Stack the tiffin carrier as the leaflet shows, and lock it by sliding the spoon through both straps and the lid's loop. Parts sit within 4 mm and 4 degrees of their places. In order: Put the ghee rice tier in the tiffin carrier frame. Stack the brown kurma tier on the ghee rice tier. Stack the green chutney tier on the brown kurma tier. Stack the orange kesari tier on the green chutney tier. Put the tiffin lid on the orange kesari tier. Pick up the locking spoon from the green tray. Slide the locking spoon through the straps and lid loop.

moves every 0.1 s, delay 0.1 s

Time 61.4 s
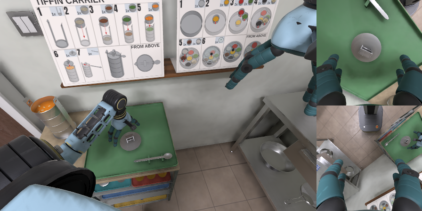C547 R553548305500600500415500553112t519434631i519566631m481566631r481434631e588507239 L461654350499600501435500424112t519573627i519427627m481427627r481573627e420614285 E531547

hold
hold
hold
hold
L501510499
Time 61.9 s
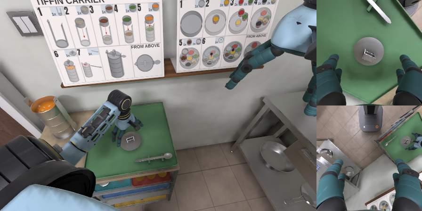C547 R553548305500600500415500553112t519434631i519566631m481566631r481434631e588507239 L464655350500600500434500425112t519573627i519427627m481427627r481573627e422614287 E531547

L501521500
L501531500
L500534500
L501533499
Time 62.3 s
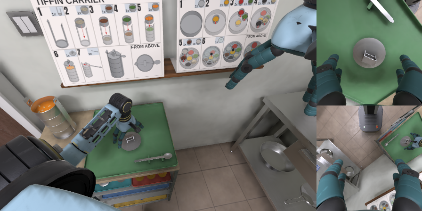C547 R553548305500600500415500553112t519434631i519566631m481566631r481434631e588507239 L464660351500600500434500425112t519573627i519427627m481427627r481573627e423615287 E531547

L500530499
L500525499
L500521498
L501514498501500499500
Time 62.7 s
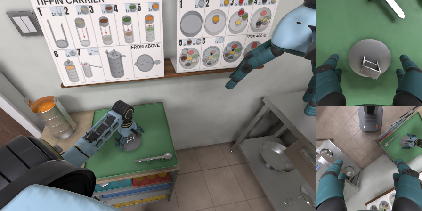C547 R553548305500600500415500553112t519434631i519566631m481566631r481434631e588507239 L464671351500600500434500425112t519573627i519427627m481427627r481573627e424616285 E531547

hold
hold
Lt500495503i500507504m500505503r500496503
Lt500489504i500513504m500511504r500490504
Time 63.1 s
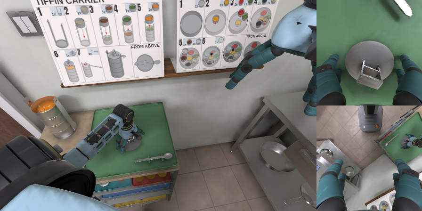C547 R553548305500600500415500553112t519434631i519566631m481566631r481434631e588507239 L464675351500600500434501425112t519573627i519427627m481427627r481573627e424616285 E531547

Lt500489504m500511504r500489504
Lt500491502i500511501m500510502r500489502
Lt500493501i500506500m500507501
Lt500494500i500504500m500506500r500494500
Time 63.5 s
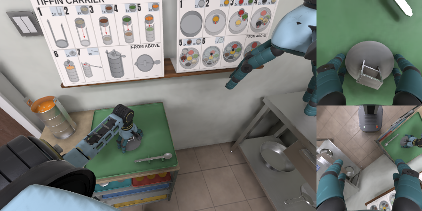C547 R553548305500600500415500553112t519434631i519566631m481566631r481434631e588507239 L464675351500600500434501425107t519562631i519439631m481437631r481563631e424616285 E531547

Lt500497501i500505502m500504502r500495502
Lt500493502i500514503m500513503r500487503
L500497499t500488503i500522503m500522504r500479504
L501488495t500487503i500523503m500523504r500478504
L501476490t500487502m500523503r500477503
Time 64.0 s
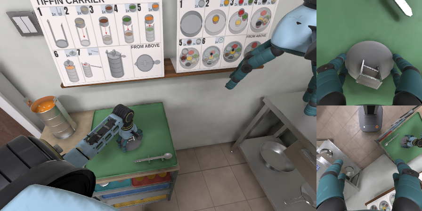C547 R553548305500600500415500553112t519434631i519566631m481566631r481434631e588507239 L464674351500600500434501425100t519558631i519442631m481441631r481559631e424616285 E531547

L496463483i500523502
L487455478500499500500
L475452476499495500500t499487502
L465452477499490500500e474488481
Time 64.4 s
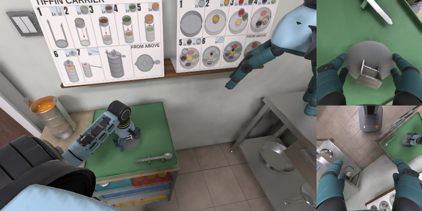C547 R553548305500600500415500553112t519434631i519566631m481566631r481434631e588507239 L462663346501600501434501425099t519558631i519443632m481441632r481559631e421615282 E531547

L455452479499485500500e465479483
L450453481499482501500e457470484
L446453482499480501500e454463484
L446453482499479501500e457460482
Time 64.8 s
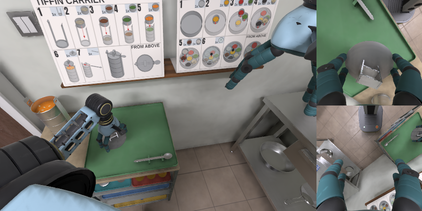C547 R553548305500600500415500553112t519434631i519566631m481566631r481434631e588507239 L447648339501600501448501415099t519558631i519443632m481441632r481559631e410609275 E531547

L445454483499478501500e462460479
L444455484499478501500e467460477
L441458487499477501500e476467477
L438462491499477500500e486479480
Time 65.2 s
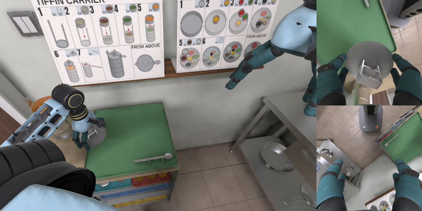C547 R553548305500600500415500553112t519434631i519566631m481566631r481434631e588507239 L429633334501600501470501405099t519558631i519443632m481441632r481559631e397597268 E531547

L435468495499476500500e494489485
L434474499499475501500
L433480503500475501500
L432485507500475501500
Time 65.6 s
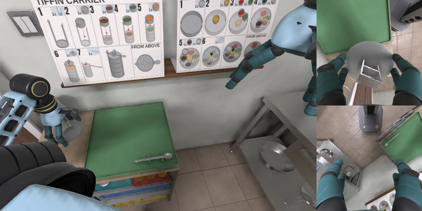C547 R553548305500600500415500553112t519434631i519566631m481566631r481434631e588507239 L408623334501600500497500400099t519558631i519443632m481441632r481559631e394591262 E531547

L431490510500475501500
L431494512500474501500
L433496513500475501500
L436496513500476501500
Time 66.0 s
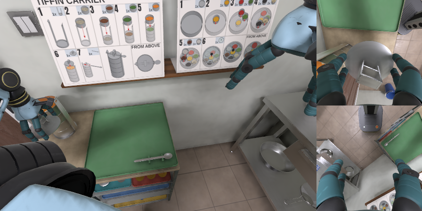C547 R553548305500600500415500553112t519434631i519566631m481566631r481434631e588507239 L386620337502600500525500403099t519558631i519443632m481441632r481559631e393590264 E531547

L447497511500481502500
L460497507500485502500
L477498504e496491507
L489498501
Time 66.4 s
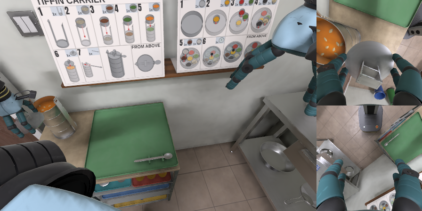C547 R553548305500600500415500553112t519434631i519566631m481566631r481434631e589507239 L370620341501600499544499410099t519558631i519443632m481441632r481559631e391586271 E531547

hold
hold
hold
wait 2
L503499510501499501500
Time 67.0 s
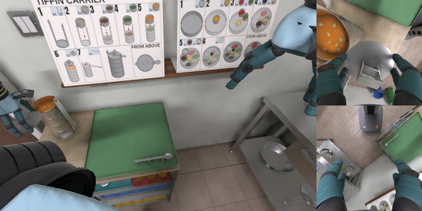C547 R553548305500600500415500553112t519434631i519566631m481566631r481434631e589507239 L368619342500600500546500411099t519558631i519443632m481441632r481559631e390585271 E531547

L505498521501498501500
L506498532
L505498537501498501500
L503498538
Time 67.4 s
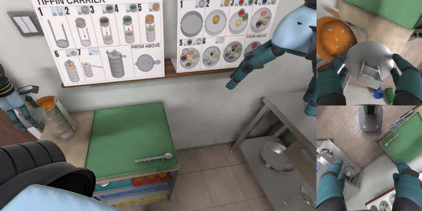C547 R553548305500600500415500553112t519434631i519566631m481566631r481434631e589507239 L369619349500600500548500412099t519558631i519443632m481441632r481559631e390584276 E531547

L500497538i501522502m501522503r501477503
L499497536
L499497534
L499498530
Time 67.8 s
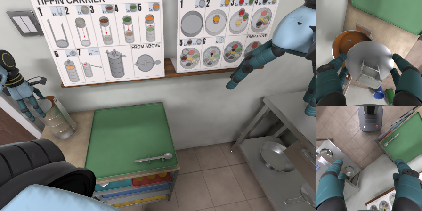C547 R553548305500600500415500553112t519434631i519566631m481566631r481434631e589507238 L369619361499600500549500413099t519558631i519443632m481441632r481559631e391578287 E531547

L498498525i501522502m501522503r501477503
L499501517i501522502m501522503r501477503
L499504509i501522502m501522503r501477503
L500508503i501522502m501522503r501477503
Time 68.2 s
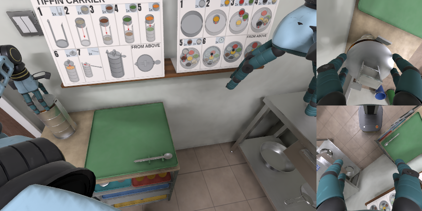C547 R553548305500600500415500553112t519434631i519566631m481566631r481434631e589507238 L369620370499600500549501413099t519558631i519443632m481441632r481559631e392572296 E531547

L500510500i501522502m501522503r501477503
L501508499i501522502m501522503r501477503
Li501522502m501522503r501477503
Li501522502m501522503r501477503
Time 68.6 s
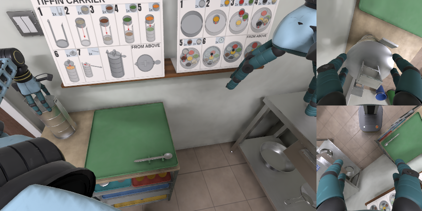C547 R553548305500600500415500553112t519434631i519566631m481566631r481434631e589507238 L369623371499600501549501413099t519558631i519443632m481441632r481559631e393572297 E531547

Li501522502m502522503r502477503
Li502522502m502522503r502477503
L500500498t498486502i502522502m502522503r502477503
Li502522502m502522503r502477503
Li502522502m502522503r502477503
R503506499500497500500t500512500i500488500m500488500r500512500 L500501498t500493501i501511502m501511502r501489502
R508518499500493500500 Lt501500500i500501500m500501500r500501500
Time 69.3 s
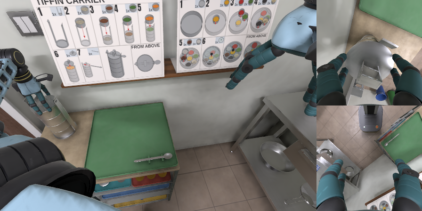C547 R553548305500600500415500553112t519434631i519566631m481566631r481434631e588507239 L368623371499600501549501413099t518558631i519443632m481441632r481559631e393572297 E531547

R515533499500487500500t500511500i500489500m500489500r500511500 L501495498503500500500t500502500i500498500m500498500r500502500
R521546499500482500500t500510499i500490499m500490499r500510499e523519499 L501483498509500500500t500504500i500496500m500496500r500504500
R525554498500478500500t500511500i500490500m500490500r500510500e525522498 L501472492515500501500t500510499i500490499m500490498r500508498
R526558497500477500500t500511500i500489500m500489500r500511500e524524498 L501465483518500501500t500509498i500490498m500492498r500508498
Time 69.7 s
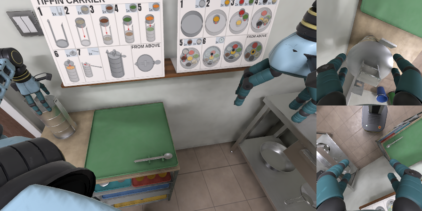C547 R558559305500600499408500539086t519450631i519551631m481551631r481449631e593511238 L369620371499600506549506413106t519561631i519440631m481438631r481563631e393574295 E531547

R527559497500476500500t500512500i500489500m500489500r500511500e523526499 L501467467516500502500i500493498r500505498e496527454
R526560498501476500500t500512500i500489500m500489500r500511500e521527500 L502474451512500501500i500497499m500498499e499528449
R526560499501476500500t500511500i500489500m500489500r500511500e520528500 L506483440t499488501i500511501m500512501r500489501e503527446
R526560499501476500500t500512500i500489500m500489500r500511500e518528500 L513492435503500500500t500489502r500490502e508527446
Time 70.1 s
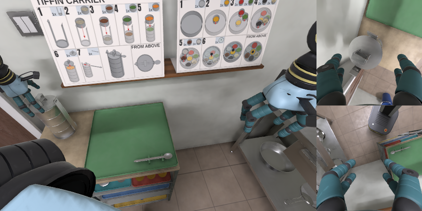C547 R566579305500600499401500513059t519464631i519539631m481539631r481461631e601519238 L369611361498597524548522415112t519569629i519431630m481431630r481569629e391583281 E531547

R527560499500476500500t500512500i500488500m500488500r500512500e516529501 L527497443501501500500t500489501r500488501
R527560499500476500500t500507500i500488500m500488500r500512500e515529501 L544499458501502499500t500487500i500513500m500513500r500486500e510517459
R527560499500477500500t500506500i500493500m500493500r500507500e513529501 L558501476502503499500t500487500i500512500m500513500r500487500e507509469
R527560499501477499500i500494500m500494500r500506500e511529501 L566503491502503498500t500487500i500512500m500512500r500487500e506506481
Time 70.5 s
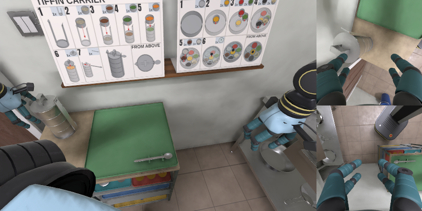C547 R575599306499600499401499485034t519476631i519526632m481526632r481474632e607529238 L378609344497596527547525416090t519553631i519446631m481447631r481554631e394592265 E531547

R527560499501477499500t500504499i500496499m500496499r500504499e510529501 L568506503503504498500t500487500i500512500m500512500r500487500e505507494
R527560499501476499500t500507498i500489497m500489497r500511497e508529502 L567509512503504497500t500487500i500512500m500512500r500487500e504507506
R526560499501476500500t500501500i500498500m500498500r500502500e507530502 L565511520504505497500t500488500i500512500m500512500r500487500
R526560499501476500500t500498500e505529503 L562513527505505497500t500488500i500512500m500512500r500487500
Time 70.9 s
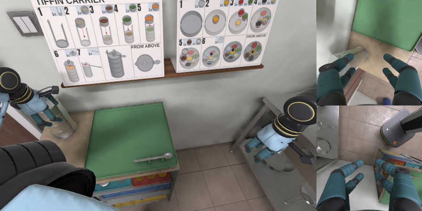C547 R583619306500600499409499460021t519482630i519519630m481519630r481481630e610538239 L400611346499595530544528415061t519537631i519460631m481461631r481539631e395594260 E531547

R527559500501476500500i500503501m500503501r500497501 L561514530505505498500t500488500i500512500m500512500r500488500
R527559500501476499500 L560515531506505498500t500488500i500512500m500512500r500488500
R527559499501477499500 L562514529506505498500t500495500i500512500m500511500r500490500
R526558499501478499500 L563514525506506498500t500496500i500505500m500505500r500495500
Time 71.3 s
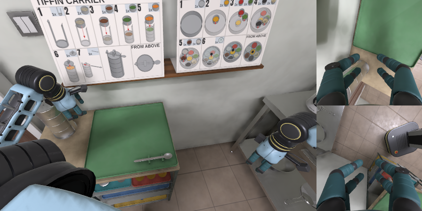C547 R592639306499600499423499436026t519479631i519521631m481521631r481479631e612549240 L419616356502593535540532414033t519523631i519473631m481474631r481526631e395594268 E531547

R523551499501480500500e496528507 L566513518506506498500i500505500m500505500r500496500
R519540499501484500500 L567513512507506498500t500496499i500504499m500504499r500496499e506503528
R513526499502489500500 L568512505507506497500t499500500i500501500m500501500r500499500
R507513499 L568511498506506497500t500496499i500507498m500506498r500494498
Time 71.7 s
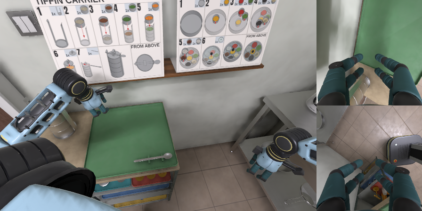C547 R599655305499600499439499421026t519479631i519521631m481521631r481479631e610558242 L440621362505591541536537414024t519519631i519479631m481480631r481520631e396594278 E531547

R503505499501498499500 L569510492506506497500t500501500i500501500m500500501r500500501
L568510487506505498500
L568510484506505498500t500502501i500498501m500498501
L568510483506505498500
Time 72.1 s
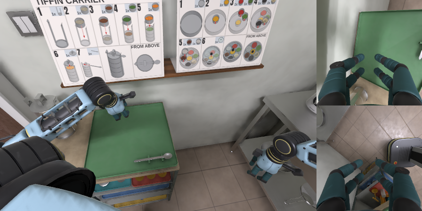C547 R600657306500600500441500419026t519479631i519521631m481521631r481479631e610560242 L463624360509588547532542415022t519520630i519481631m481481631r481519631e399595287 E531547

L568509483505506498500
L567509483505506498500
L567509482505506498500
L568509482505506498500
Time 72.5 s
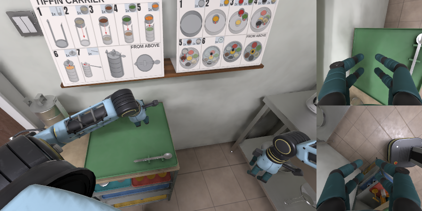C547 R600657306500600500441500419026t519479631i519521631m481521631r481479631e610560242 L484628355512585551528547416024t518520631i519480631m481480631r481520631e407598297 E531547

L567509482505505498500
L565508483505505498500
L557507484505505498500
L545506487504504498500
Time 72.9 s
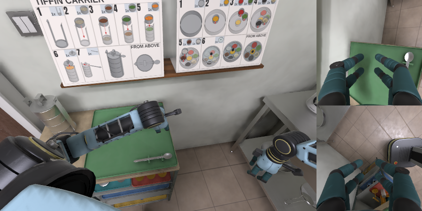C547 R600657306500600500441500419026t519479631i519521631m481521631r481479631e610560242 L506631350516582555524551417024t518520631i519480631m481480631r481520631e424608302 E531547

R499499499 L530504491503503499500
hold
hold
hold
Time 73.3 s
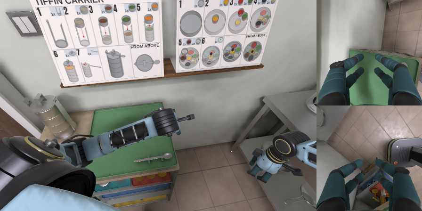C547 R600657306500600500441500419026t519479631i519521631m481521631r481479631e610560242 L515632348519580557522553418024t518520631i519480631m481480631r481520631e434612302 E531547

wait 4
R499499499
L499500499
hold
hold
B499500503
B497501510
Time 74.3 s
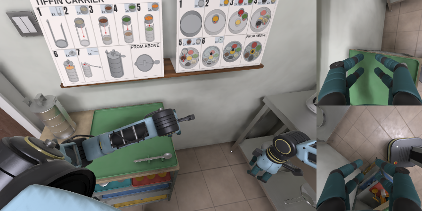C547 R600657306500600500441500419026t519479631i519521631m481521631r481479631e610560242 L516632348519580557522553418024t518520631i519480631m481480631r481520631e434612302 E531547

B493502522
B490503534
B486504545
B483505554
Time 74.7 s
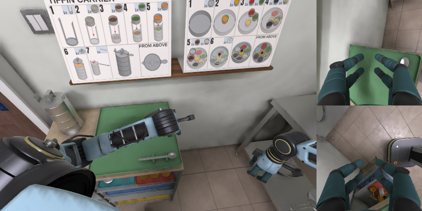C547 R599657305500600500441500419026t519479631i519521631m481521631r481479631e609560242 L515632347519580557522553418024t518520631i519480631m481480631r481520631e433612302 E531547

B480506563
B478506570
B476506576
B475506579
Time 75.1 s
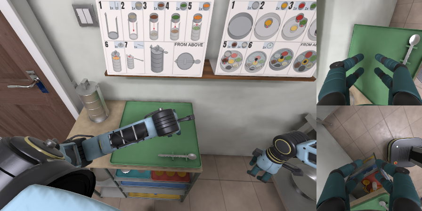C547 R600657305500600500441500419026t519479631i519521631m481521631r481479631e610560242 L515632347519580557522553418024t518520631i519480631m481480631r481520631e433612302 E531547

B475506581
B475506581
B475506580
B476506577
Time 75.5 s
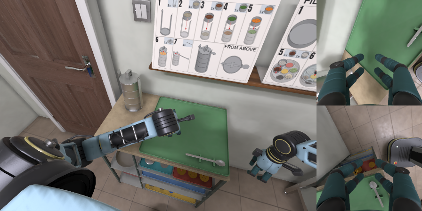C547 R600657305500600500441500419026t519479631i519521631m481521631r481479631e610560242 L516632347519580557522553418024t518520631i519480631m481480631r481520631e434612302 E531547

B478506571
B480505564
B482505555
B486504546
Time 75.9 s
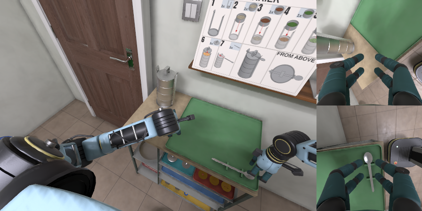C547 R600657306500600500441500419026t519479631i519521631m481521631r481479631e610560242 L516632348519580557522553418024t518520631i519480631m481480631r481520631e434612302 E531547

B489503535
B493502524
B496501512
hold
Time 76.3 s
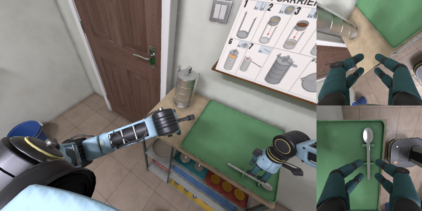C547 R600657306500600500441500419026t519479631i519521631m481521631r481479631e610560242 L516632348519580557522553418024t518520631i519480631m481480631r481520631e434612302 E531547

hold
hold
hold
hold
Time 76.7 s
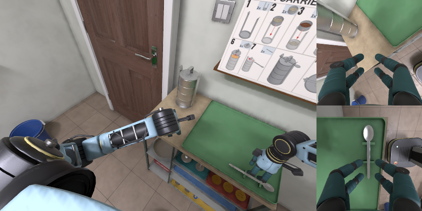C547 R600657306500600500441500419026t519479631i519521631m481521631r481479631e610560242 L516632348519580557522553418024t518520631i519480631m481480631r481520631e433612302 E531547

R498511501
R497523503500501500500
R496533504
R496534504
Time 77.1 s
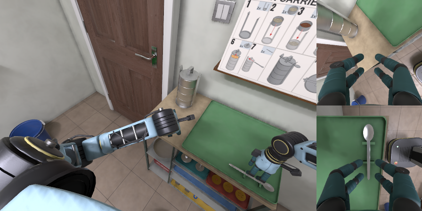C547 R600660306500600500441500419026t519479631i519521631m481521631r481479631e609562244 L516632348519580557522553418024t518520631i519480631m481480631r481520631e434612302 E531547

R496530502501501500500
R497524501
R499520499
R499517499
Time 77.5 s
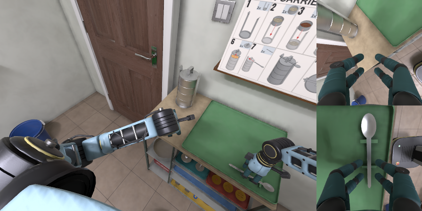C547 R599669307500600499440499420026t519479631i519521631m481521631r481479631e605569246 L516632347519580557522553418024t518520631i519480631m481480631r481520631e434612302 E531547

R500511499
R500506499
hold
hold
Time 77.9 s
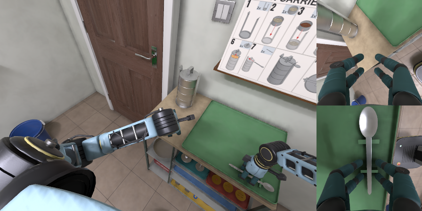C547 R599675307500600500440500420026t519479631i519521631m481521631r481479631e604572247 L516632348519580557522553418024t518520631i519480631m481480631r481520631e434612302 E531547

hold
R500498499
R500495499t500504500i500495500m500495500r500505500e500495503
hold
R499495499m500495500r500505500
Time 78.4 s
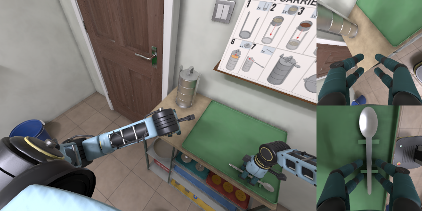C547 R599674307500600500440500420025t519479631i519520631m481520631r481480631e604572247 L516632348519580557522553418024t518520631i519480631m481480631r481520631e434612302 E531547

Rt500504500i500495500m500495500r500505500
Ri500495500m500495500r500505500
Rt500504500i500495500m500495500r500505500
Rt500504500i500495500m500495500r500505500
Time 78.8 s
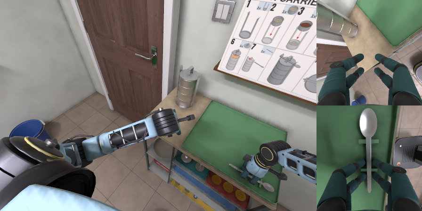C547 R598673307500600500440500420014t519484631i519514631m481514631r481486631e604571247 L516632348519580557522553418024t518520631i519480631m481480631r481520631e434612302 E531547

Ri500495500m500495500r500505500
Rt500504501i500495500m500500499r500500499
Rt500501500i500497499m500496499r500504499
Rt500504498i500493496m500491496r500509496
Rt500505497i500490495m500489495r500512495
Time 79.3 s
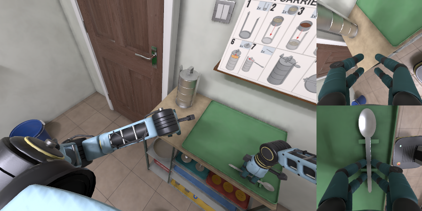C547 R599673307500600500440500420007t519487632i519511632m481512631r481488631e604571247 L516632348519580557522553418024t518520631i519480631m481480631r481520631e434612302 E531547

R500498499 L501500498
R500488499i500492496m500490496 L509503491502502500500
R500476500r500510496 L520507484504503499500
R500465503500501500500 L534511476507506498500
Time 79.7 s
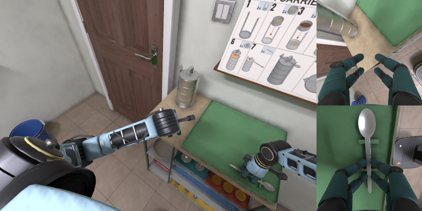C547 R599673307500600500440500420006t519488630i519510631m481511631r481489631e605570247 L516633347519580557522553418024t518520631i519480631m481480631r481520631e434612302 E531547

R499460507500503500500 L544512471510509498500
R500455516500506500500 L551509473513512498500
R500451525500509500500e495479510 L554504477515513497500e529506498
R500447531499511500500e490479515 L555499483517515496500e528502501
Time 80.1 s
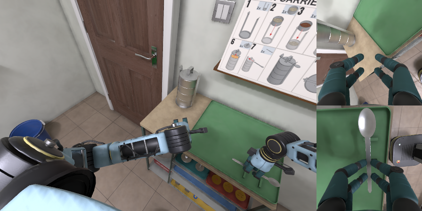C547 R599661310500600501438501422006t519488630i519510630m481511631r481489631e607564246 L529636339525573563516561422024t518520631i519480631m481480631r481520631e441616299 E531547

R499446533499512500500e487480518 L553495486517515496500e527500503
R499446534500512500500e485483518 L551492488517516496500e525499504
R499446534500512500500e483485519 L549489488517516496500e524498504
R499446533500512500500e479486521 L548487489517516496500e523497505
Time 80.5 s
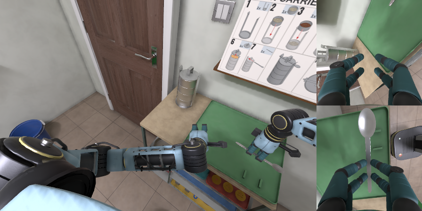C547 R599643320500600500428500431006t519488630i519510630m481511631r481489631e604557250 L547635335538560571507574434024t518520631i519480631m481480631r481520631e451616299 E531547

R499446533500513500500 L547486489518516496500e523495505
R499447533500512500500 L545486489518516496500e522495506
R499449531500511500500 L544485487517516496500e522494505
R499458526500509500500 L543485486517516496500e521494505
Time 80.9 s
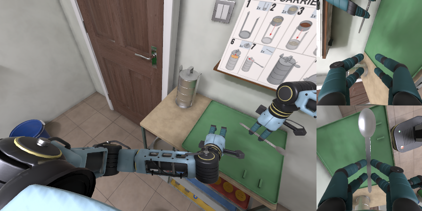C547 R599626332500600500419500441006t519488630i519510630m481511631r481489631e597552257 L564631331553543573500586449024t518520631i519480631m481480631r481520631e459615300 E531547

R499468519500507499500 L542484485517516496500e522493505
R499481511500505499500 L541484483517516496500e521492505
L540484482517516497500
L540483482518516497500
